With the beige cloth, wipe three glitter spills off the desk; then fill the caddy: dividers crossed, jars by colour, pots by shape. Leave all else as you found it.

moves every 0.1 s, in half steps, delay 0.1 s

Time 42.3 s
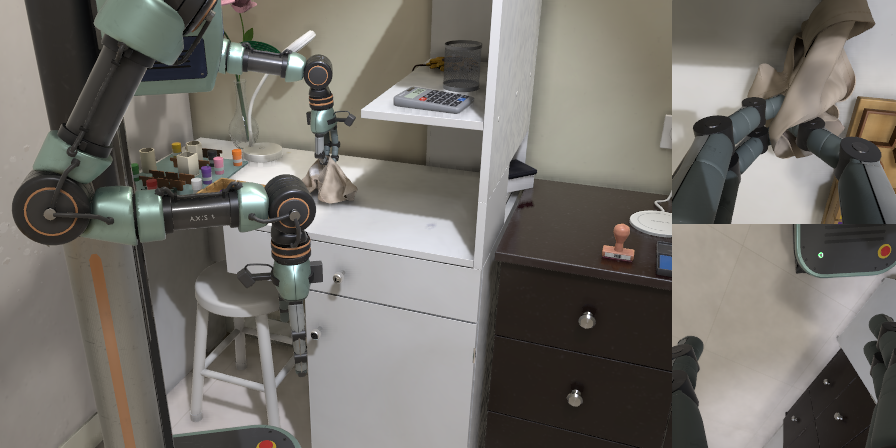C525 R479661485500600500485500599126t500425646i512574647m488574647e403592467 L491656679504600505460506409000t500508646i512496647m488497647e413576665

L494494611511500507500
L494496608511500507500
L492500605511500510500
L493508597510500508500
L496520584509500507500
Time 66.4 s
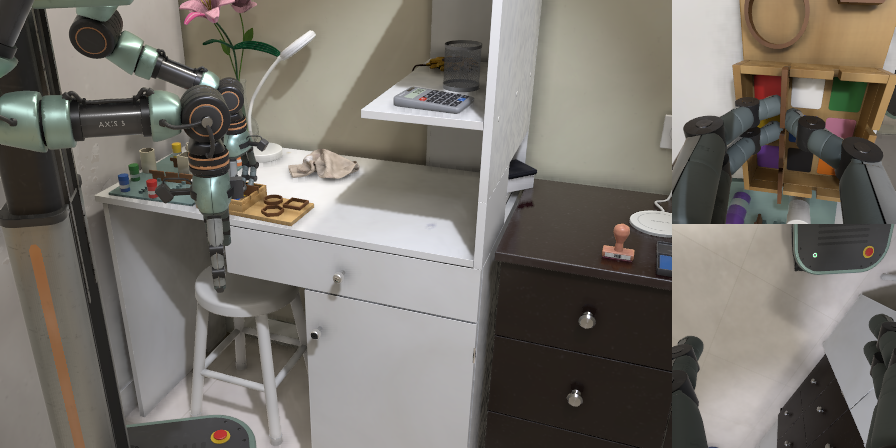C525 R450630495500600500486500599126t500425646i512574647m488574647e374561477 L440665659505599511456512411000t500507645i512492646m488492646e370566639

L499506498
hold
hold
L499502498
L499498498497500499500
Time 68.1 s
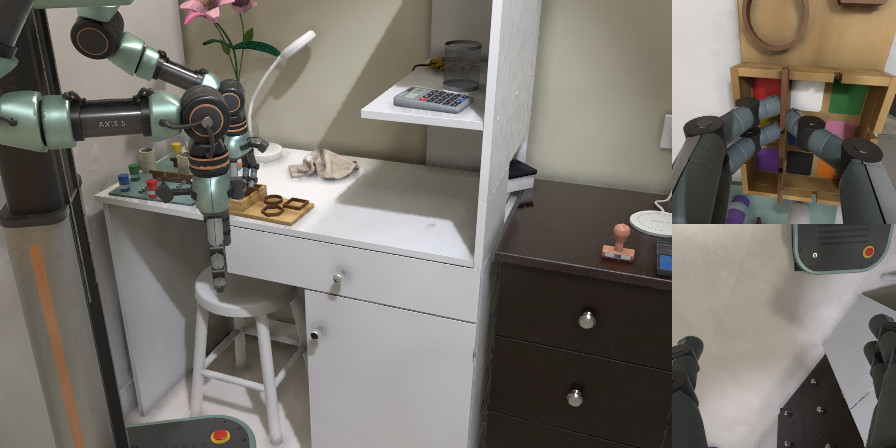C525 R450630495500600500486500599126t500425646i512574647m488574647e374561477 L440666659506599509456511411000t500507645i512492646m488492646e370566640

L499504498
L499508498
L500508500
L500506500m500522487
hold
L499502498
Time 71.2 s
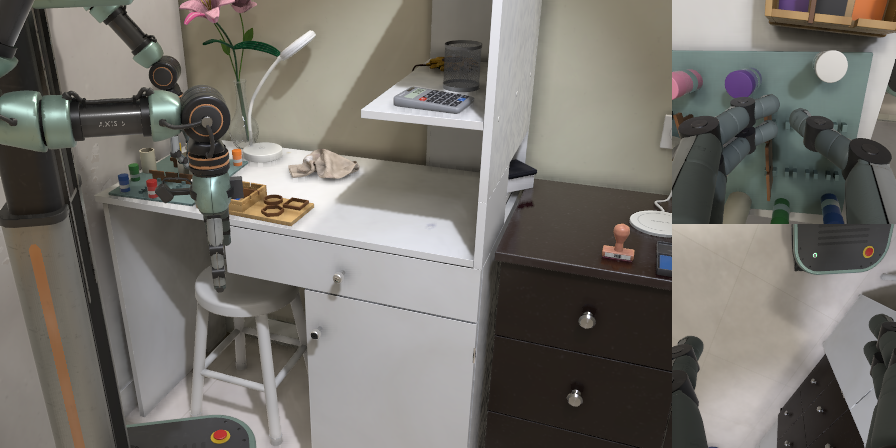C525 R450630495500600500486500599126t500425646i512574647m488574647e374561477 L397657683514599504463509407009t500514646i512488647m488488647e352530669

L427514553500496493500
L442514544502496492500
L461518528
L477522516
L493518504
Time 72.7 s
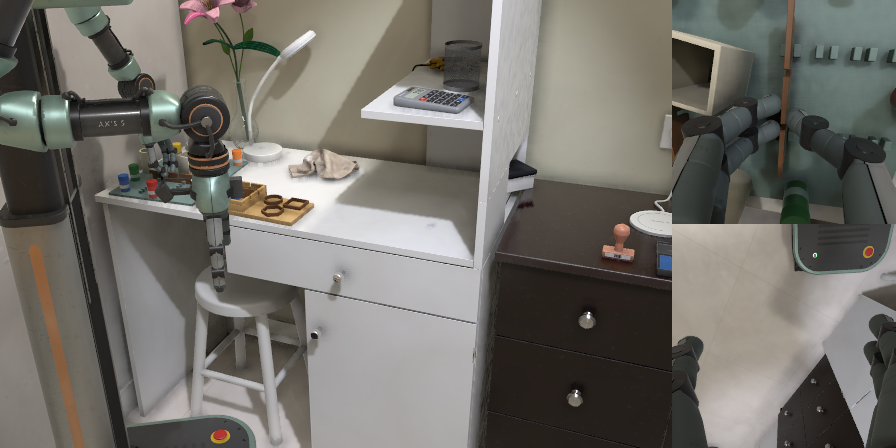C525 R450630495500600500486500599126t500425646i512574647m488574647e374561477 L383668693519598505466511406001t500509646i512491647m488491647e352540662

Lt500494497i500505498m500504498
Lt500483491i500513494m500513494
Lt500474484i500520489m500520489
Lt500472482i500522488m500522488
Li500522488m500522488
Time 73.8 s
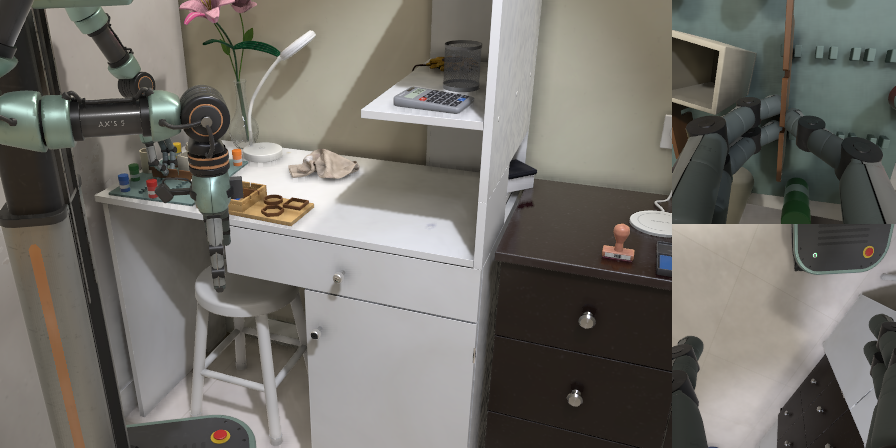C525 R450630495500600500486500599126t500425646i512574647m488574647e374561477 L384664693519598505466511406000t500507645i512492647m488492646e350534665

L541460464498508504500
L564466451496510505500
L578470440496508505500
L587470435498506504500
L584476429498504501500
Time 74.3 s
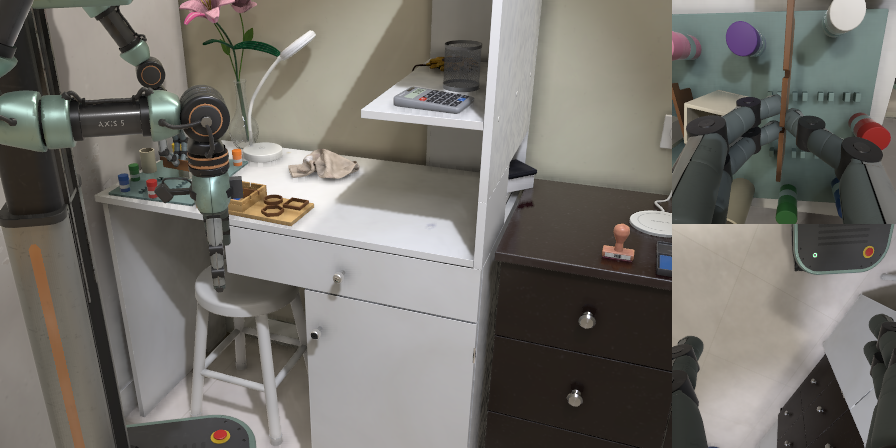C525 R450630495500600500486500599126t500425646i512574647m488574647e374561477 L397656682515599502460508409000t500507645i512492647m488492646e352529670

L583480425
L583490420501502497500
L579500421502502496500
L570514426504500495500
L561524434504500495500
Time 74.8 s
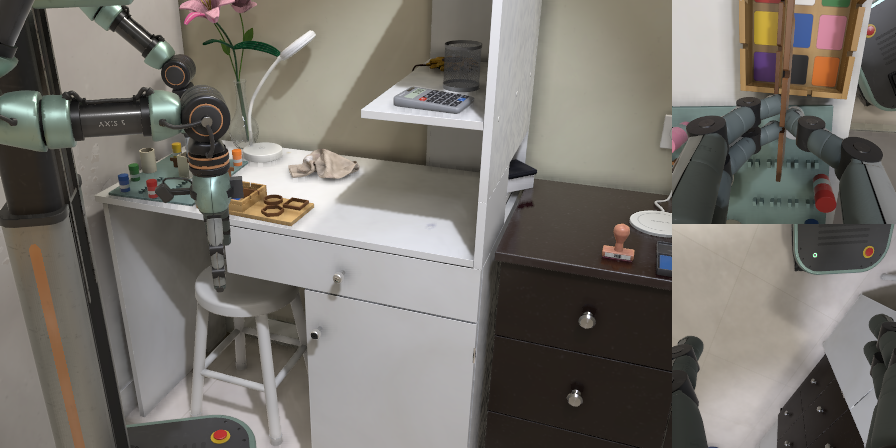C525 R450630495500600500486500599126t500425646i512574647m488574647e374561477 L418654663517599502458509410000t500507645i512492647m488492646e351543657

L539528456502500496500
L521526476t500474484i500523487
L507516491
hold
L500500500
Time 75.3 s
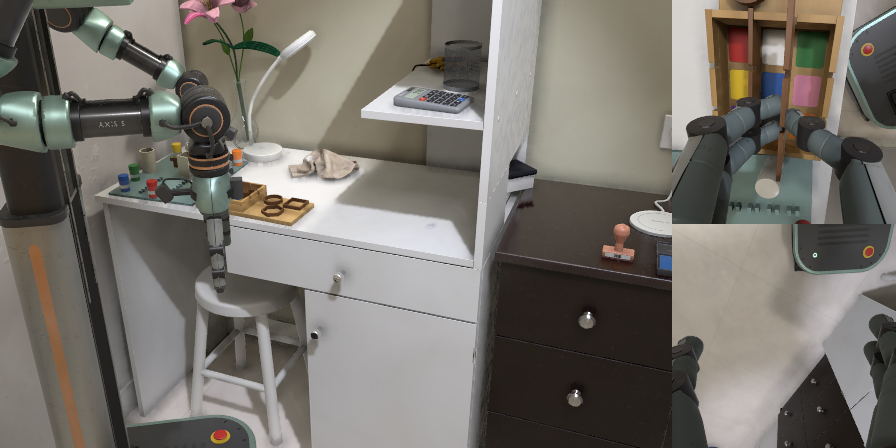C525 R450630495500600500486500599126t500425646i512574647m488574647e374561477 L426659655519598504458512410000t500507645i512493647m488492646e353553647

hold
hold
L500498500502500503500
L500498500504500507500
L502502499506500510500
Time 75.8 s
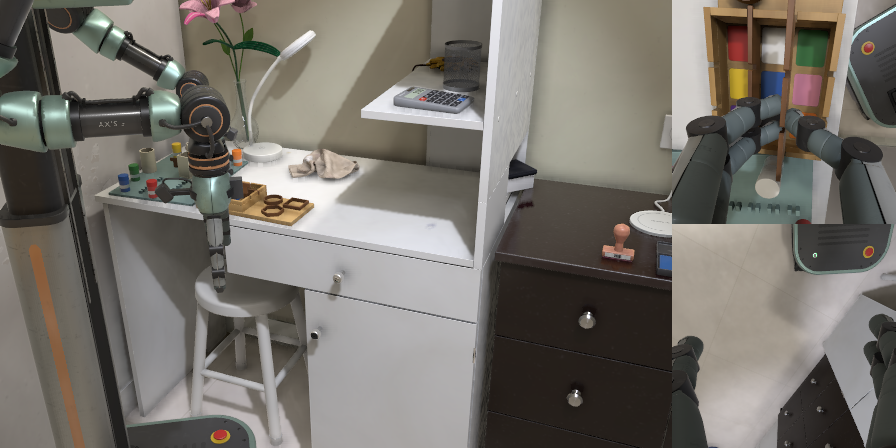C525 R450630495500600500486500599126t500425646i512574647m488574647e374561477 L426659656517598505458512410000t500507645i512493647m488492646e353553646

L502508499507500512500
L502512499504500511500
L502510496502500508500
L503508498
L505504497
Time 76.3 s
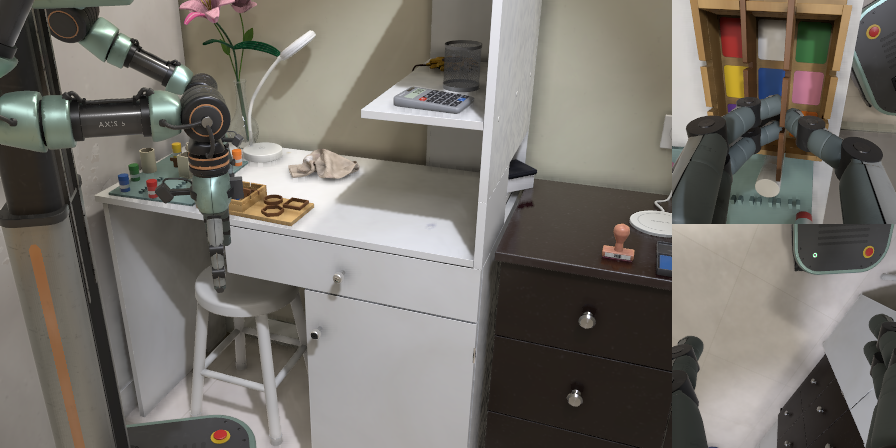C525 R450630495500600500486500599126t500425646i512574647m488574647e374561477 L426662655509599509457512410000t500507645i512493647m488492646e357558642

L502504499500500496500
L500504500498500492500
L496508500494500490500
L496510500493500488500
L497508502496500489500
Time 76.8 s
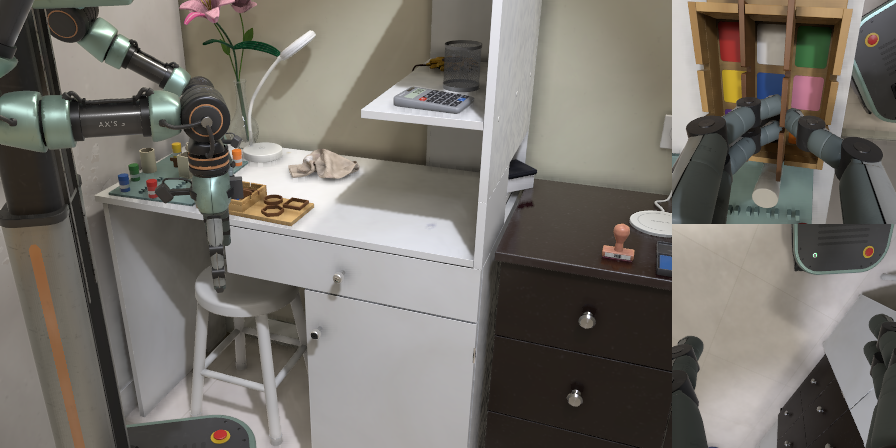C525 R450630495500600500486500599126t500425646i512574647m488574647e374561477 L426664655517598505458512410000t500507645i512493647m488492646e356557643

L498504501498500492500
L500502500
L500500500
hold
hold
L499500498
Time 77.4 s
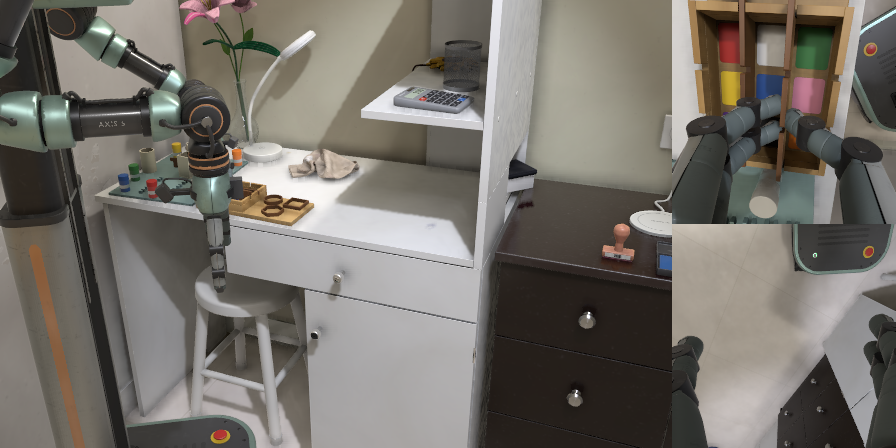C525 R450630495500600500486500599126t500425646i512574647m488574647e374561477 L426665656519598504458512410000t500507645i512493647m488492646e355556643

L499502498
L500506500
L502508499
hold
hold
hold
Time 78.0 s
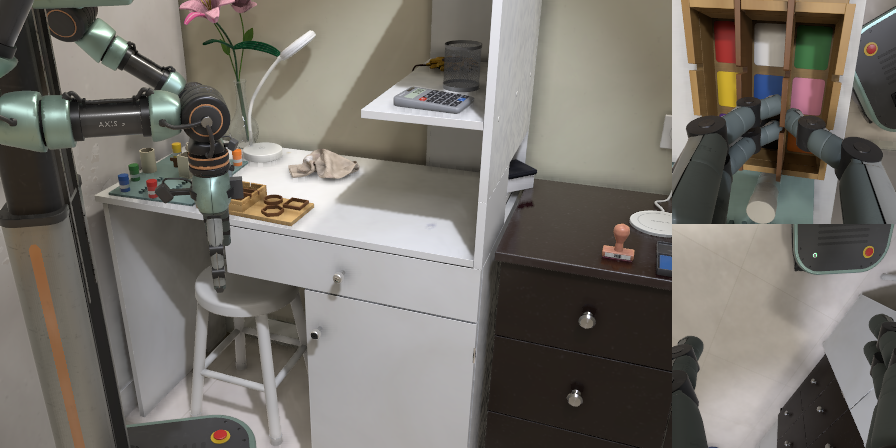C525 R450630495500600500486500599126t500425646i512574647m488574647e374561477 L426666655519598504458512410000t500507645i512493647m488492646e356557642

L500502500
L500506500
L500508500
L502508499
hold
hold
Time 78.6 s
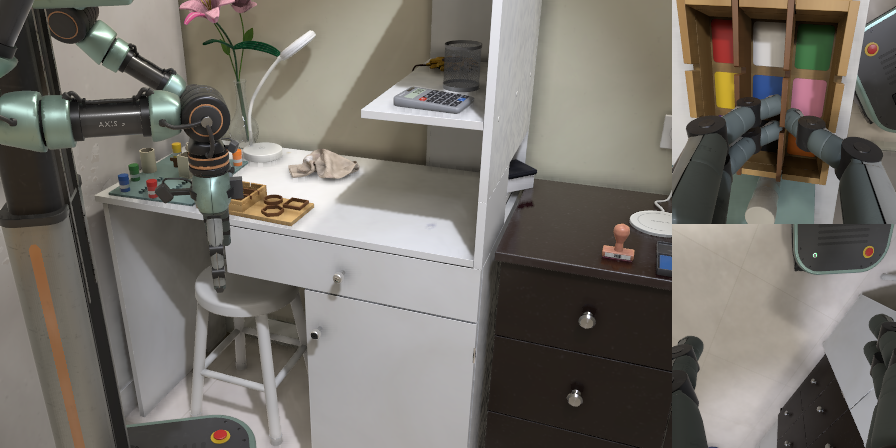C525 R450630495500600500486500599126t500425646i512574647m488574647e374561477 L426668655519598504458512410000t500507645i512493646m488492646e356558642

hold
Lt500480489i500518490m500517491
Lt500493497i500506497m500506497
Lt500501500i500499500m500499500
Lt500502500i500498500m500498500
Lt500503500i500497500m500497500
Lt500504500i500497500m500496500
Lt500506500i500496500m500496500
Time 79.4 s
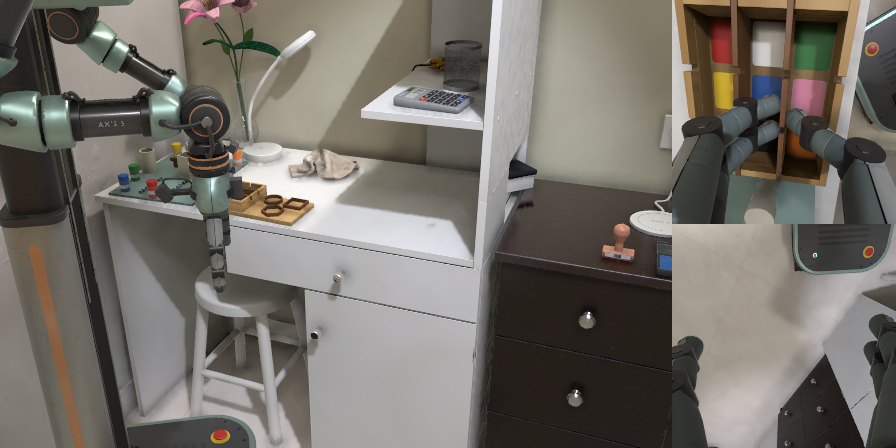C525 R450630495500600500486500599126t500425646i512574647m488574647e374561477 L426668655519598504458512410005t500511645i512489647m488489647e357558642

Lt500504500
hold
Lt500501500
L500496500
L500486500
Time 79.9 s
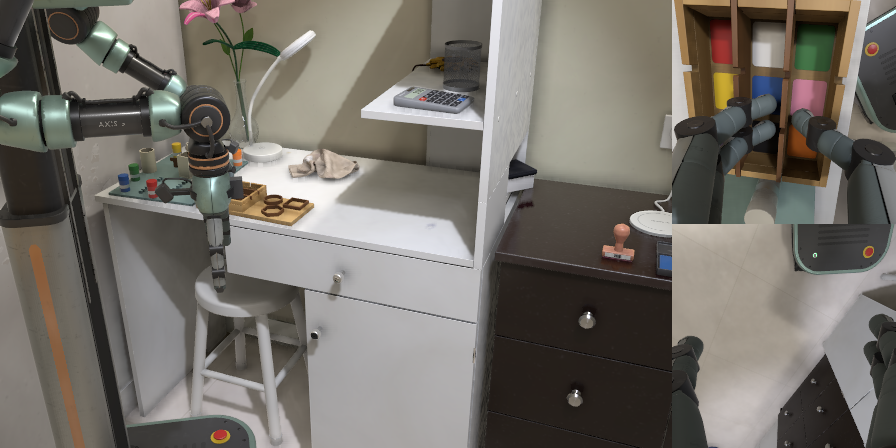C525 R450630495500600500486500599126t500425646i512574647m488574647e374561477 L426667655519598504458512410013t500515645i512486647m488486647e356558642

L501474497i500501500
L501466486498500504500t500496499i500504499m500503499
L504460472498500508500t500498500i500501500m500501500
L508460451497500514500t500495499i500504499m500504499
L512464435497500518500t500501500i500499500m500500501
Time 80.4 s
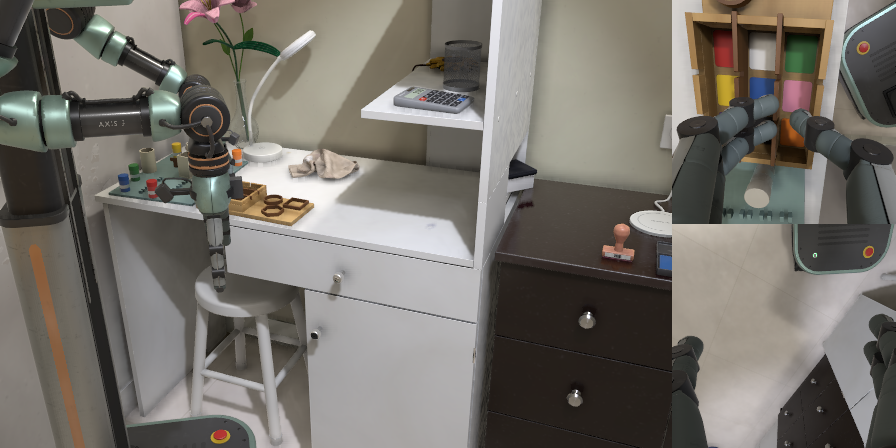C525 R450630495500600500486500599126t500425646i512574647m488574647e374561477 L427660650514599503458508410008t500513645i512488646m488488646e354556642

L515472431495500519500
L513478436497500518500t500502501
L509486453497500514500
L505492469498500508500
L502498485499500505500
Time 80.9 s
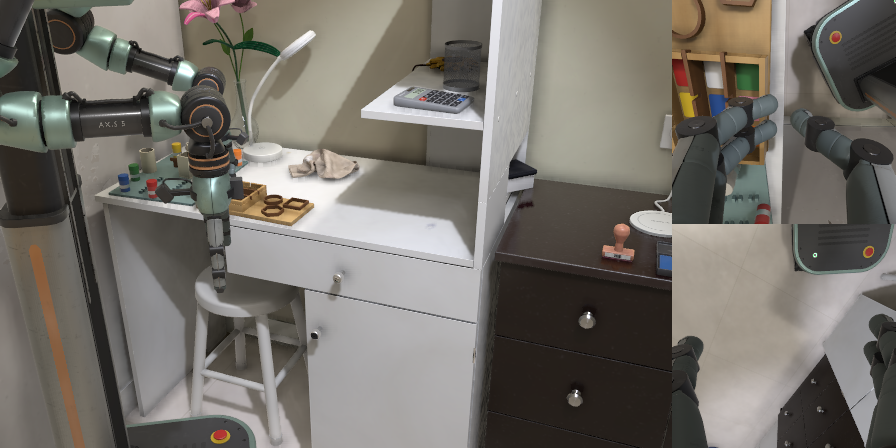C525 R450630495500600500486500599126t500425646i512574647m488574647e374561477 L429655636501600500457500410010t500514645i512487646m488487647e357562630

hold
hold
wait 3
L498500501
hold
hold
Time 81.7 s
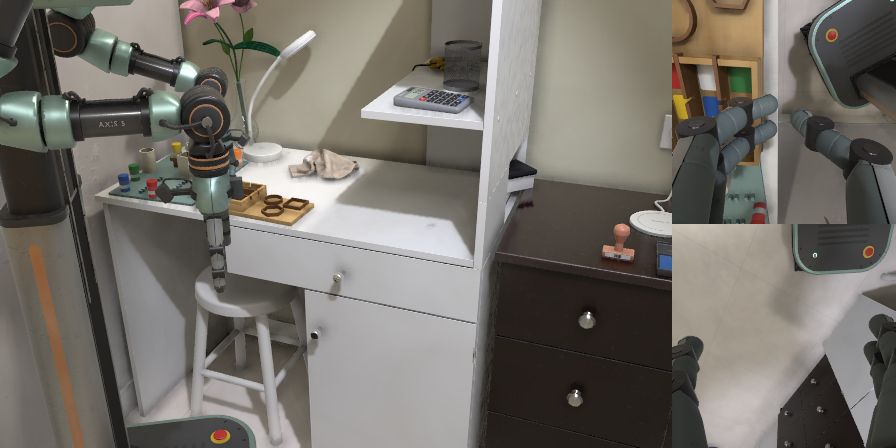C525 R450630495500600500486500599126t500425646i512574647m488574647e374561477 L429655636500600500457500410010t500514646i512487646m488487647e358563629

hold
B498499505
B492494518
B484487536
B478481553
B474478562
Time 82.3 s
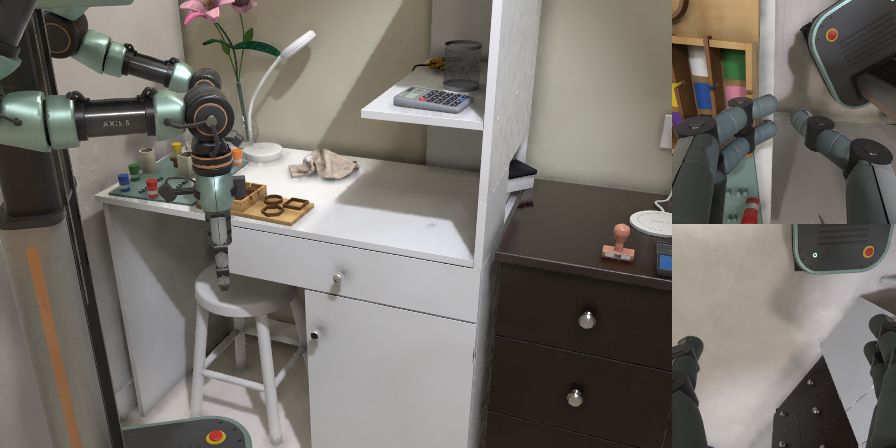C525 R451630497500600500479500598126t500425646i512574647m488574647e376561471 L421655635499600499463499407010t500514646i512487646m488487647e346563621

B474477564
B476479558
B481484546
B489491527
hold
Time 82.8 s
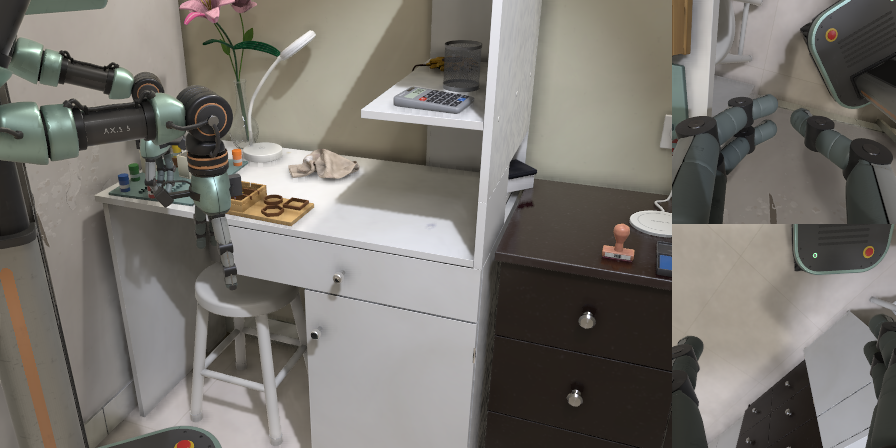C525 R450630495500600500460500592126t500425646i512574647m488574647e382561459 L393654625500600500482500402010t500514646i512487646m488487647e325563601

hold
hold
hold
hold
hold
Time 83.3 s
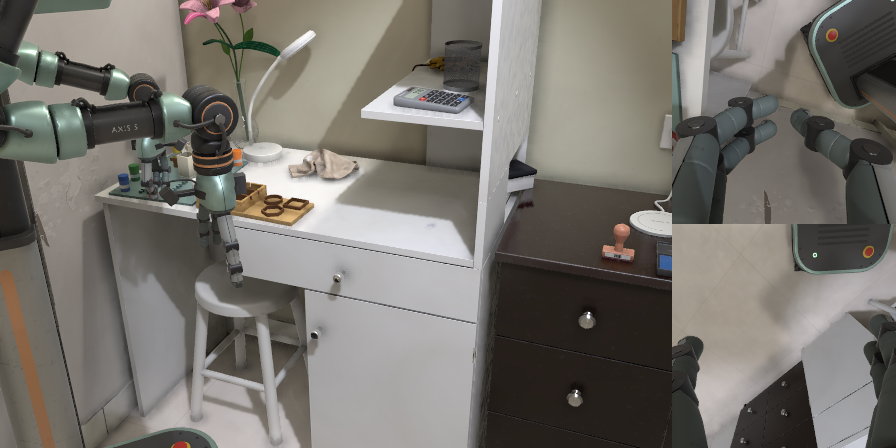C525 R451630497500600500460500591126t500425646i512574647m488574647e382561459 L393655627500600499483499401010t500514646i512487646m488487647e326563601

R498502497 L499500498
R500510500e500510500 L500510500e500510500
R501520502e500524500 L503522501e500522500
R501532502e500536500 L501534502e500536500
R501542502e501542502 L500542500e500542500
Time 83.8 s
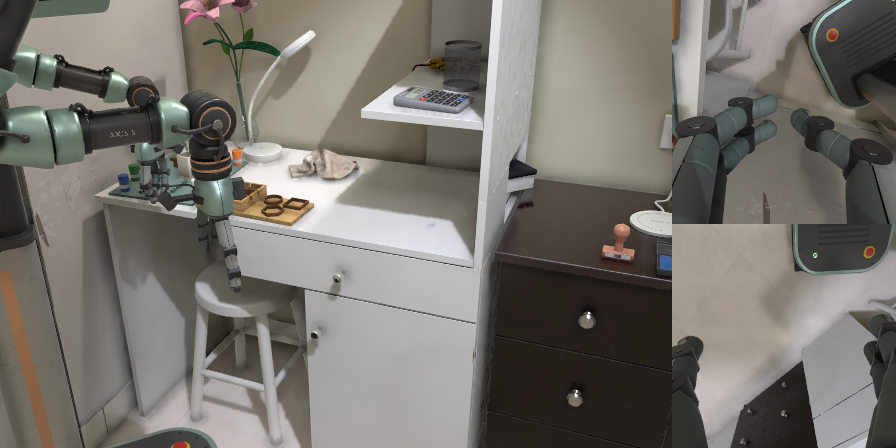C525 R451633496500600500460500591126t500425646i512574647m488574647e382565459 L393658626500600500483500401010t500514646i512487646m488487647e326567601

R500554500e500546504 L500554500e503548498
R502554499e501546502 L500552500e505548497
R501546497e500544500 L500546500e502544499
R500542500e500542500 L502542499e500544500
R500544500e500544500 L500542500e500544500
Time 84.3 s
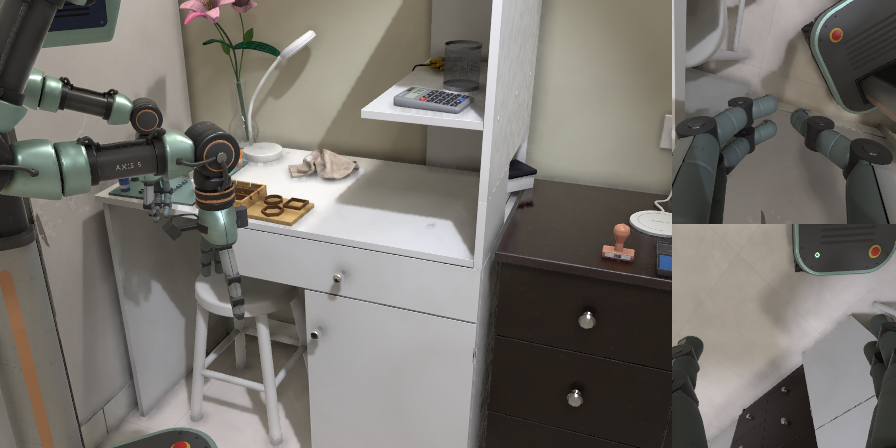C525 R451646496500600500460500591126t500425646i512574647m488574647e382577459 L393671626500600500483500401010t500514646i512487646m488487647e327579600

R500540500e500542500 L500538500e498542501
R500542500e499542498 L500540500e500542500
R500538500e499540498 L500538500e500540500
R499542498e500542500 L500542500e500542500
R500542500e500542500 L500542500e500542500
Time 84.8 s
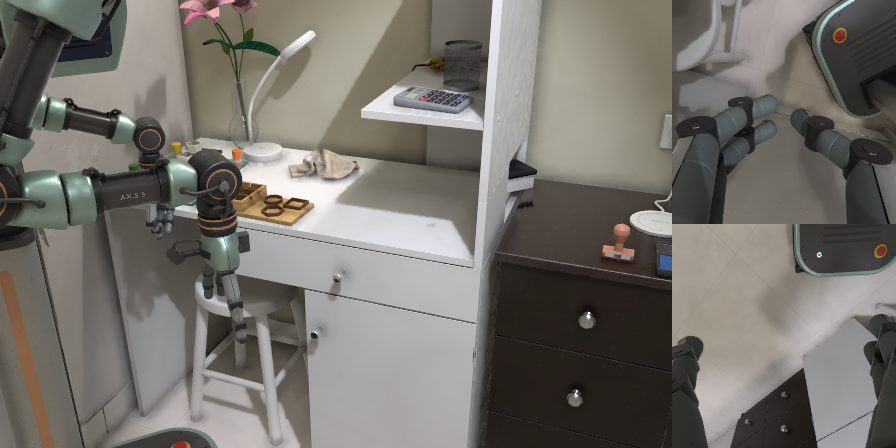C525 R451656497500600500460500591126t500425646i512574647m488574647e382587459 L393682626500600500483500401010t500514646i512487646m488487647e326589601

R500542500e500542500 L500542500e500542500
R500538500e500542500 L502540499e500542500
R500538500e501542497 L500538500e498542501
R500542500e500544500 L500542500e500544500
R500544500e500544500 L499542498e500544500
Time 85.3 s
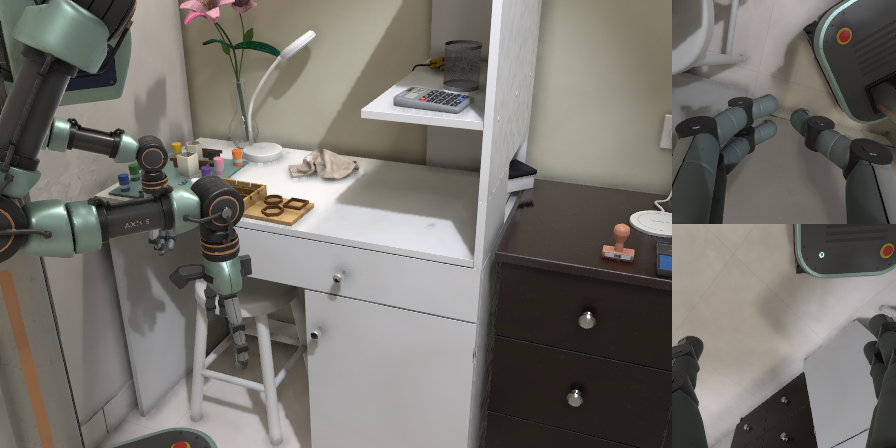C525 R451668496500600500460500591126t500425646i512574647m488574647e382599459 L393694626500600500483500401010t500514646i512487646m488487647e326600601

R500538500e501542497 L500538500e497542499
R500528500e500540496 L500528500e495538503
R500514500e500524496 L500514500e495522503
hold
hold
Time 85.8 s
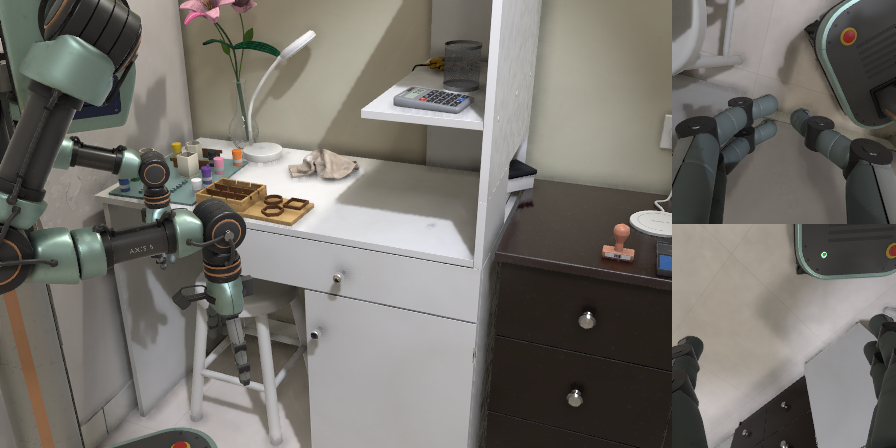C525 R451674497500600500460500591126t500425646i512574647m488574647e382606459 L393700626500600500483500401010t500514646i512487646m488487647e326608601

hold
R500500500
hold
L502492503501500502500
L502478508504500502500
L506458518507500503500
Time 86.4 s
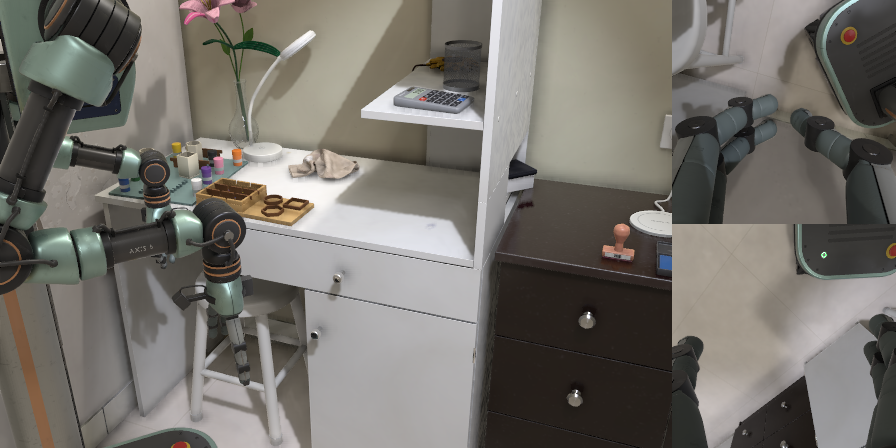C525 R451674497500600500460500591126t500425646i512574647m488574647e382606459 L393697627499600501483501401010t500514646i512487646m488487647e326607601

L509438527509500507500
L515422537511500510500
L519408547514500512500
L521406555514500512500
L524410560514500512500
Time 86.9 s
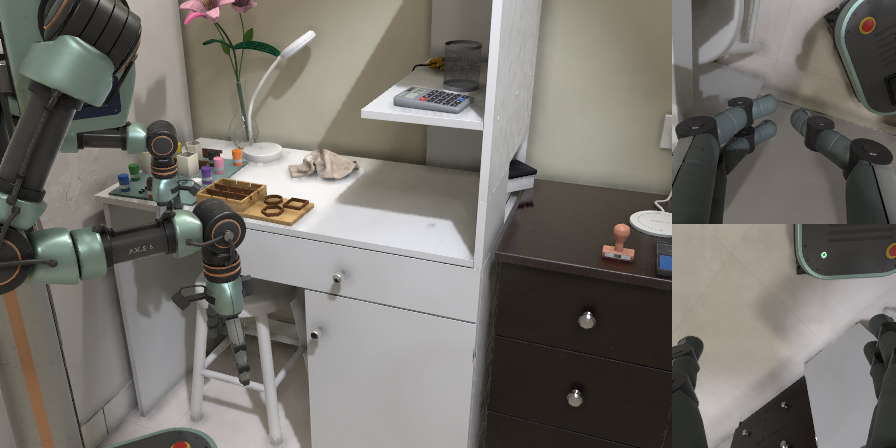C525 R451674496500600500460500591126t500425646i512574647m488574647e382606459 L396678637491599511483509402010t500514646i512487646m488487647e326606611

L526416568512500512500
L527426572511502510500
L528432583511502510500
L530442589510504508500
L531454595508504505500
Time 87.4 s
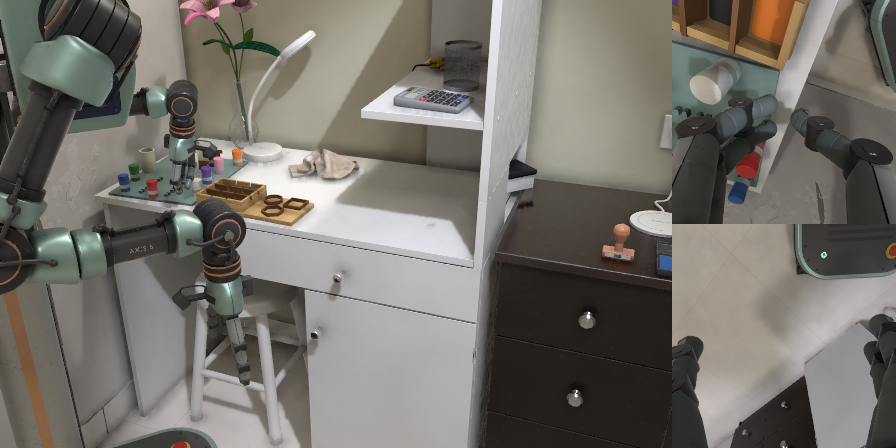C525 R451674497500600500460500591126t500425646i512574647m488574647e382606459 L403659657483596521480517404010t500514646i512487646m488487647e335603634

L529466599507506503500
L526478606505506501500
L522488608504506500500
L516496605502508496500
L513500608501508495500
